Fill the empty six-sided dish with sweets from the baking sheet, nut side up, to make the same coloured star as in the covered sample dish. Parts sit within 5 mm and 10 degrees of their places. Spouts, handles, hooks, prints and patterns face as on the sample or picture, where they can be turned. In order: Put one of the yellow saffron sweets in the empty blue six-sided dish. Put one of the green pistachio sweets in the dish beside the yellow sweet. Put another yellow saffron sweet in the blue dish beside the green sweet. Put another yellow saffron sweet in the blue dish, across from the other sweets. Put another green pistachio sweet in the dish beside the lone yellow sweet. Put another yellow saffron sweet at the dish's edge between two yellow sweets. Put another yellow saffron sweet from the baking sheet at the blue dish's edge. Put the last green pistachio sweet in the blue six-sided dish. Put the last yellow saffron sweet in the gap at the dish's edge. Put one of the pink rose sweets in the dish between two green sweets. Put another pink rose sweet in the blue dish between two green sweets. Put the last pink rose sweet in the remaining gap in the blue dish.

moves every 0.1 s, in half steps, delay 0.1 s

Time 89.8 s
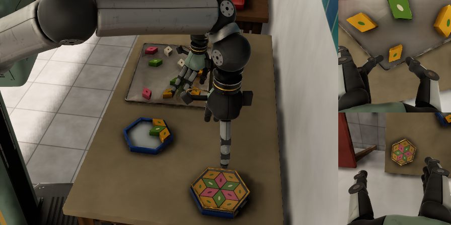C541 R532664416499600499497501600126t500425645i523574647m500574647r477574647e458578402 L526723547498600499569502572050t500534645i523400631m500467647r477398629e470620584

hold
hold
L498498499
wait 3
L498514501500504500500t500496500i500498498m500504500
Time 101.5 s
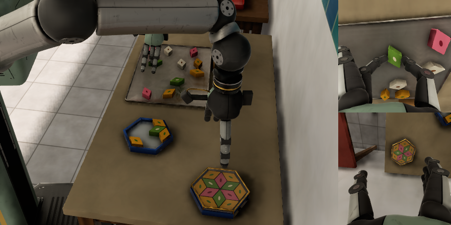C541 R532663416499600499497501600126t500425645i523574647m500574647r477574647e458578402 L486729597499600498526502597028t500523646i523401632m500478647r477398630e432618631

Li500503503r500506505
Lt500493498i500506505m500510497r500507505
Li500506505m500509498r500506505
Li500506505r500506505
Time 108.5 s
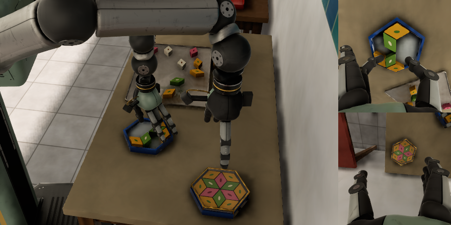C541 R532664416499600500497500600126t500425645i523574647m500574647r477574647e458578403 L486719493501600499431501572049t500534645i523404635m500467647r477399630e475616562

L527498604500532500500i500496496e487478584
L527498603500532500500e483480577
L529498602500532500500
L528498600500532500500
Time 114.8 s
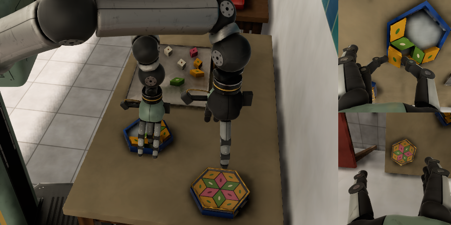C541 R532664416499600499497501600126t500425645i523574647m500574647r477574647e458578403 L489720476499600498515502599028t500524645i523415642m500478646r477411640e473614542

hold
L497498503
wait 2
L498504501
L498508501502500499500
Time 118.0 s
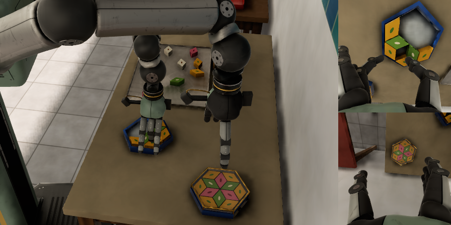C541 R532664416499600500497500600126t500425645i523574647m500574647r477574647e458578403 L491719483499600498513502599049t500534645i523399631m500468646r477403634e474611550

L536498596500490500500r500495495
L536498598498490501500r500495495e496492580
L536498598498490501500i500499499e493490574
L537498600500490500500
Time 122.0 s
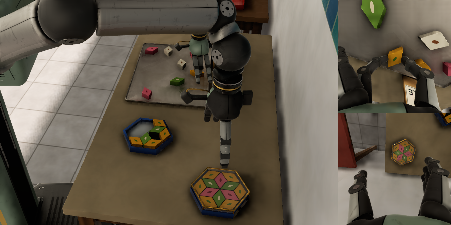C541 R532663416499600499497501600126t500425645i523574647m500574647r477574647e458578402 L529729579500600495480505598029t500524645i523398630m500478647r477397629e464621598

Lt500494499i500506505m500509498r500506505
Li500506505r500506505
Li500506505r500506505
Li500506504m500508498r500507505
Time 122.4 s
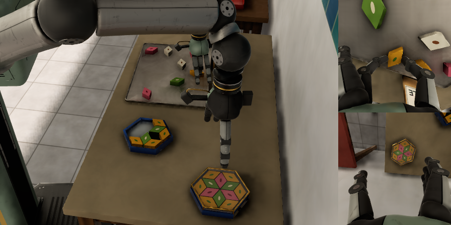C541 R532663416499600499497501600126t500425645i523574647m500574647r477574647e458578402 L529729579500600495480505598027t500523645i523405636m500478646r477404635e464621598

L498496501i500502501r500507504
L498478501
L496456499i500502501r500505503
L491446490498498499500i500505503r500504503
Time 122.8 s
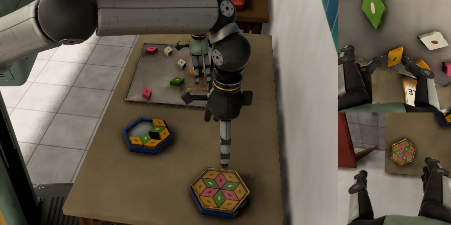C541 R532664416499600499497501600126t500425645i523574647m500574647r477574647e458578402 L529726579500600495480505598028t500523645i523409638m500478646r477412639e463619599

L482450478498494499500
L468466459500488500500
L457482437501484502500i500503502r500501500e497486503
L449492423500480500500
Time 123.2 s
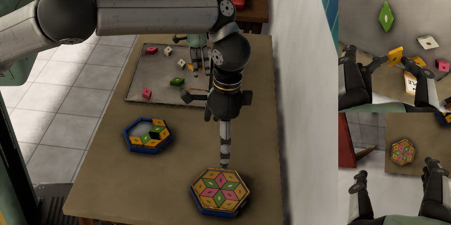C541 R532663416499600499497501600126t500425645i523574647m500574647r477574647e458578402 L525718572501600495474505596028t500523645i523413641m500478646r477415642e461614603

L442496414500478500500
L439498410500478500500
L436500407501478502500
L436500407498476501500
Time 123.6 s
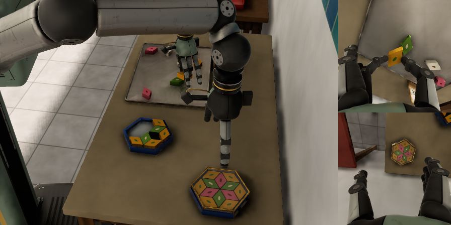C541 R532663416499600499497501600126t500425645i523574647m500574647r477574647e458578403 L513717554502600495458505591028t500523645i523415642m500478646r477415642e461615602

L437498409498476501500e519506468
L437500409500476500500
L439498409500476500500
L437500411498478501500
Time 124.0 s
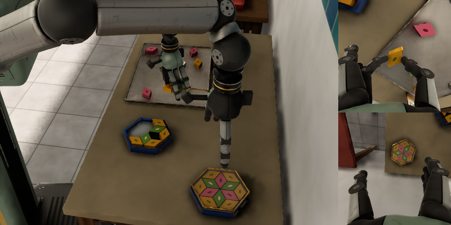C541 R532663416499600499497501600126t500425645i523574647m500574647r477574647e458578402 L499717534503600496443505582028t500523645i523415642m500478646r477415642e465617595

L437498409498478501500
L439498410500476500500e527510431
L440500414501476502500e526504427
L447500425498480501500e520488427
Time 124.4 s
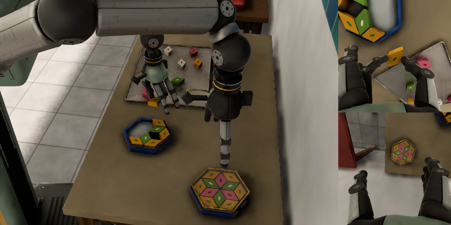C541 R532664416499600499497501600126t500425645i523574647m500574647r477574647e458578403 L487717514503600496430505571028t500523645i523415642m500478646r477415642e471619582

L458502441498484501500e514484436
L471506462500490500500e510498458
L482510478500494500500
L492510492
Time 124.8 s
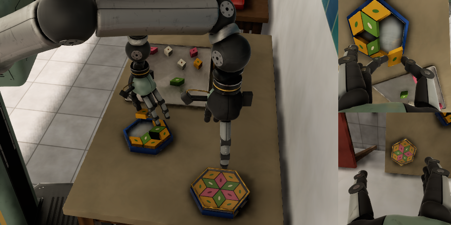C541 R532664416499600500497500600126t500425645i523574647m500574647r477574647e458578403 L479718503503600497423505563028t500523645i523415642m500478646r477415642e473618572

L498506501
L499504502
hold
hold
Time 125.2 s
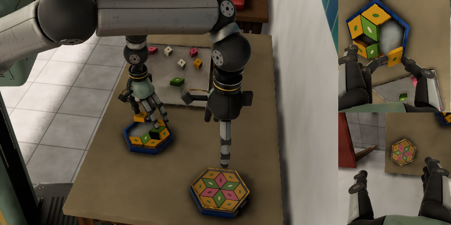C541 R532664416499600499497501600126t500425645i523574647m500574647r477574647e458578403 L478720502503600497422505563028t500523645i523415642m500478646r477415642e474619571

hold
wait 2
L499500504
hold
hold
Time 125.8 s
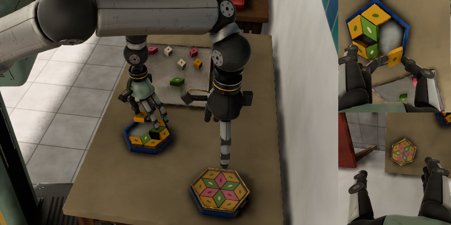C541 R532664416499600499497501600126t500425645i523574647m500574647r477574647e458578402 L479720502503600497422505563028t500523645i523415642m500478646r477415642e473619572

hold
L497504503
L497510503
L499518502
L499522502
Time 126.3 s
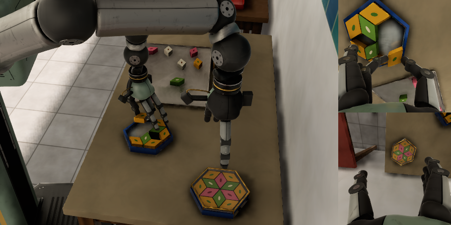C541 R532664416499600499497501600126t500425645i523574647m500574647r477574647e458578402 L478722502503600497422505563028t500523645i523415642m500478646r477415642e474621571

L497518505
L495512505
L495506505
L497502503
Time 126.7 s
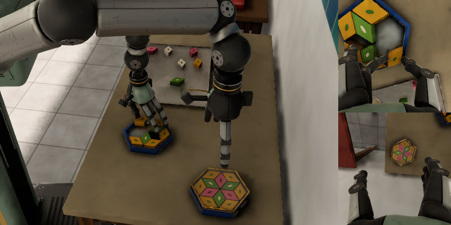C541 R532664416499600499497501600126t500425645i523574647m500574647r477574647e458578402 L478726503503600497422505563028t500523645i523415642m500478646r477415642e473623572

hold
hold
hold
L499502502t500497499m500504499
Lt500499500m500501500
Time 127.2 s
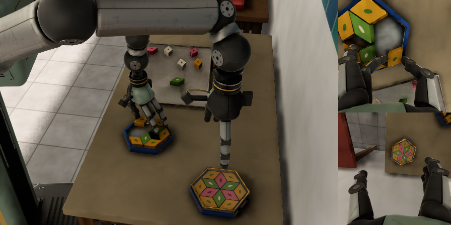C541 R532664416499600499497501600126t500425645i523574647m500574647r477574647e458578402 L478726503503600497422505563027t500523645i523415642m500478646r477415642e473623572

L498502501t500501500m500499500
L498500501
Lt500502500m500499500
L499494502t500502500
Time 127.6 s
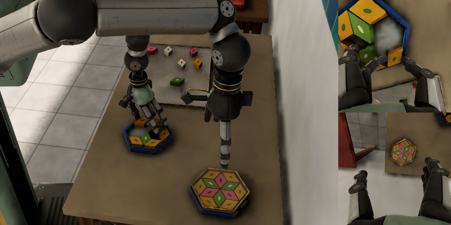C541 R532664416499600499497501600126t500425645i523574647m500574647r477574647e458578402 L478727503503600497422505563030t500524645i523415642m500476647r477415642e474623572

L499480502t500506500i500499499m500495500r500499499
L499464502t500509500i500491494m500492500r500491494
L501462510500506500500t500509500i500488492m500492500r500488493
L506470521500512500500i500487491r500489493
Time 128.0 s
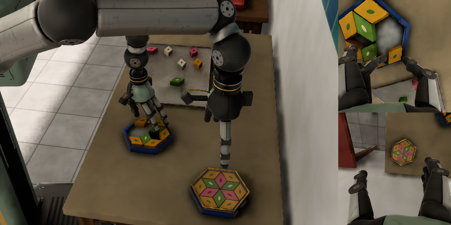C541 R532664416499600499497501600126t500425645i523574647m500574647r477574647e458578402 L478722503503600496423505563041t500530645i523411640m500471647r477411639e473620573

L516478539500522500500i500490492r500491493
L527488557500530500500i500493494r500495495e486476543
L536494573502534499500r500496496
L538496581502534499500i500497498
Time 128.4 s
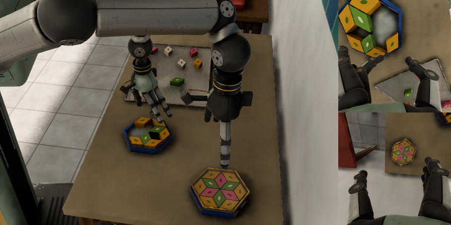C541 R532664416499600499497500600126t500425645i523574647m500574647r477574647e458578403 L483718513503600496435505576049t500534645i523400631m500467647r477404635e470615583

L539498587502536499500
L539498585500536500500
L540498582501534502500
L541498584502536499500e479486537
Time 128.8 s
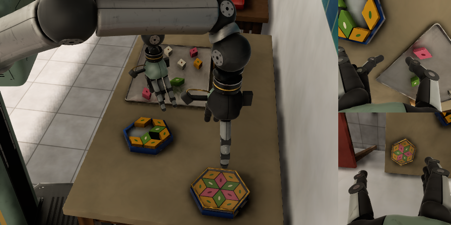C541 R532664416499600499497501600126t500425645i523574647m500574647r477574647e458578402 L492718531502600496458504590049t500535645i523397629m500467647r477404635e464613596

L538500583502536499500
L540498582502534499500
L540498582502534499500
L537498579502534499500
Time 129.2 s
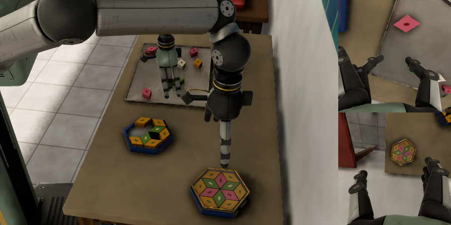C541 R532663416499600499497501600126t500425645i523574647m500574647r477574647e458578402 L501718549500600497482503598050t500535645i523397629m500467647r477404635e460610604

L532500568502536499500
L526504553502534499500e499490498
L515512535502532501500e506494490
L509516520502530501500e508504490
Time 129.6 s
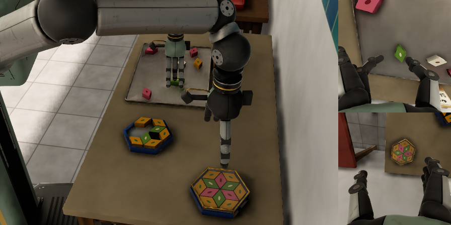C541 R532663416499600499497501600126t500425645i523574647m500574647r477574647e458578402 L508719563499600497508503600050t500535645i523397629m500467647r477404635e458609605

L502516508502520499500e507514494
L499512502500512500500e505518497
L498508501500506500500e504518499
L496506501e502520501
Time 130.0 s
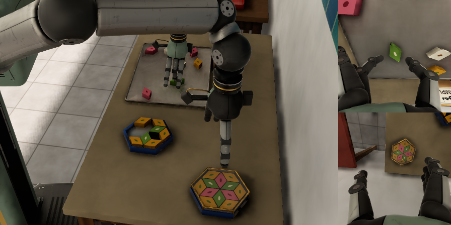C541 R532664416499600499497501600126t500425645i523574647m500574647r477574647e458578402 L509723564498600498522503598050t500535645i523397629m500467647r477404635e459612605

Le502510499
hold
hold
hold
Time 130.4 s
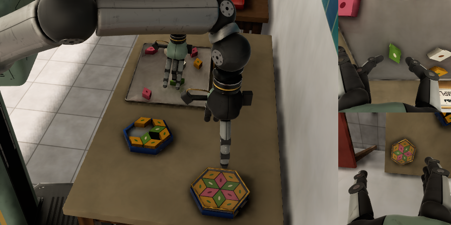C541 R532664416499600499497501600126t500425645i523574647m500574647r477574647e458578402 L509723564499600498522502597050t500535645i523397629m500467647r477404635e459613605

hold
hold
hold
L498498499
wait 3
L498514499500502500500t500496500m500504500r500493494
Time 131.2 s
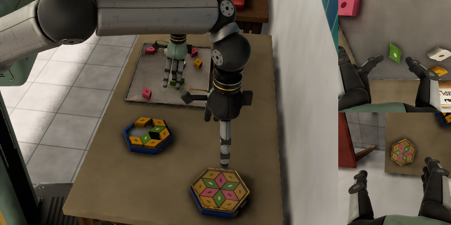C541 R532663416499600499497501600126t500425645i523574647m500574647r477574647e458578402 L509723564499600498522502598050t500535645i523397629m500467647r477404635e459613605

L500526500500504500500t500492500m500508500
L500526500t500489500m500511500
L498520501t500488500m500512500
L496510501t500494499m500502499
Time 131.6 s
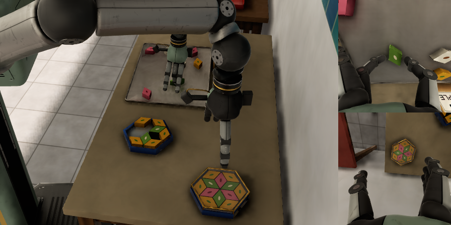C541 R532664416499600499497501600126t500425645i523574647m500574647r477574647e458578402 L509728564498600498524502597034t500527645i523397629m500475647r477399631e460616604

L498502501t500495499i500501501m500507498r500500499
Lt500496498i500505504m500509497r500503502
Li500507506r500505504
Lt500496499r500504503
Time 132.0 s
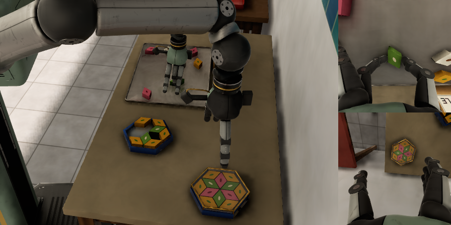C541 R532663416499600499497501600126t500425645i523574647m500574647r477574647e458578402 L509729564498600498524502597028t500524645i523400632m500478646r477403634e460616604

Lt500495499i500506505r500502501
hold
Lr500499499
L498496501
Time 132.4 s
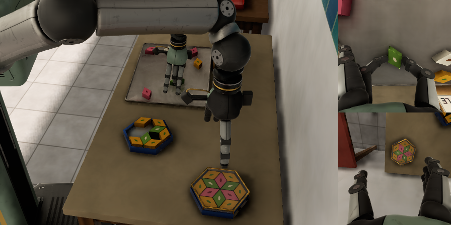C541 R532663416499600499497501600126t500425645i523574647m500574647r477574647e458578402 L509729564498600498524502597028t500524645i523406637m500479646r477411640e460616604

L498478501
L497456497
L493448489499504498500
L486454479500510500500
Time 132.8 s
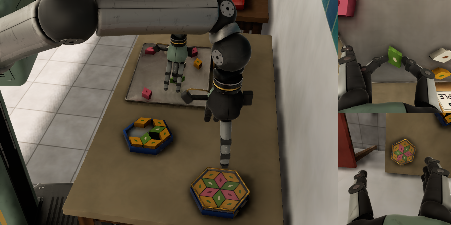C541 R532664416499600499497501600126t500425645i523574647m500574647r477574647e458578402 L509723564499600498524502597028t500524645i523407637m500479646r477412641e459613606

L476466457500518500500
L469482436500524500500e517486471
L462492419500532500500e524488458
L457498408500536500500e527492454
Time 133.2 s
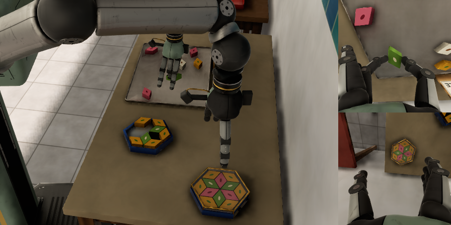C541 R532663416499600499497501600126t500425645i523574647m500574647r477574647e458578402 L504717553499600498538502592028t500524645i523407637m500479646r477412641e461609601

L454500403500538500500
L455498406500538500500
L452498405500538500500
L453500407498536501500
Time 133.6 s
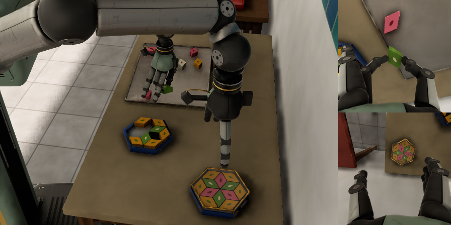C541 R532664416499600499497501600126t500425645i523574647m500574647r477574647e458578402 L495717533498600499563502578028t500524645i523407637m500479646r477412641e467608589

L454498404498536501500e526496425
L455498406500538500500
L455498406500538500500
L456500410498536501500
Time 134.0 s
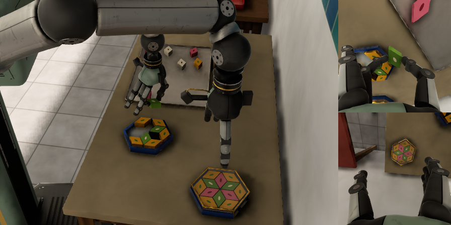C541 R532664416499600499497501600126t500425645i523574647m500574647r477574647e458578402 L485718512498600499582502557028t500524645i523407637m500479646r477412641e472608573

L463500423498530501500
L468502440500524500500
L477506460500516500500
L488510478498510499500
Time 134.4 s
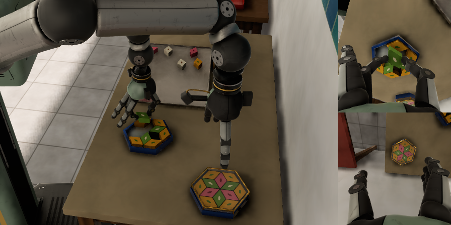C541 R532664416499600499497501600126t500425645i523574647m500574647r477574647e458578402 L478718496497600499592503539028t500524645i523407637m500479646r477412641e474609560

L494510491
L498506499500502500500
L499504502
hold
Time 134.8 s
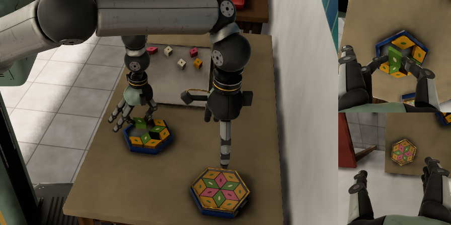C541 R532664416499600499497501600126t500425645i523574647m500574647r477574647e458578402 L477720494497600499593503536028t500524645i523407637m500479646r477412641e474610558

hold
hold
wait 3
L499498504
hold
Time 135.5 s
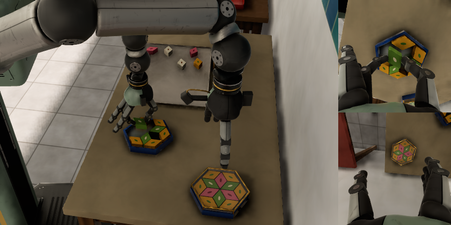C541 R532664416499600499497501600126t500425645i523574647m500574647r477574647e458578402 L477720494497600499593503536028t500524645i523407637m500479646r477412641e474610559

hold
hold
L496504501
L496512501
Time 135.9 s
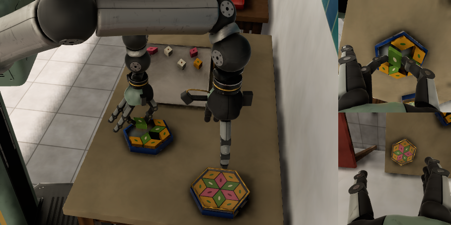C541 R532664416499600499497501600126t500425645i523574647m500574647r477574647e458578402 L477721494497600499593503536028t500524645i523407637m500479646r477412641e474611559

L497518503e500508494
L499522502
L499520504
L497516505
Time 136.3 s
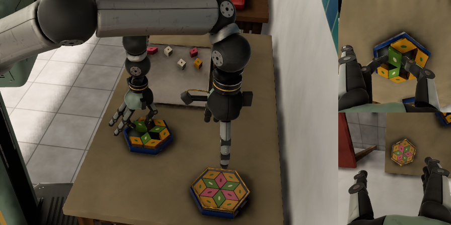C541 R532664416499600499497500600126t500425645i523574647m500574647r477574647e458579403 L477725495497600499593503536028t500524645i523407637m500479646r477412641e474613558

hold
L499502502
hold
L499500502
hold
